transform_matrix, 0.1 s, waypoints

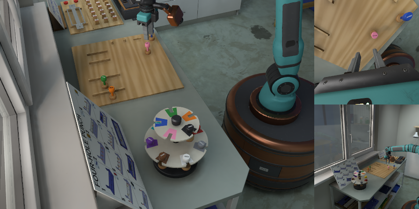R 660 -247 142, 0 1 -100, -71 -70 0, 37. Camera 1050 970 956, -23 -67 -70, -94 35 -2
matrix: 0.700 -0.714 -0.002 0.660 -0.714 -0.700 0.009 -0.247 -0.008 -0.005 -1.000 0.142; gripper: 0.037

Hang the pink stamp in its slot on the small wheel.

matrix: 0.698 -0.716 -0.007 0.654 -0.716 -0.698 0.005 -0.297 -0.009 0.002 -1.000 0.103
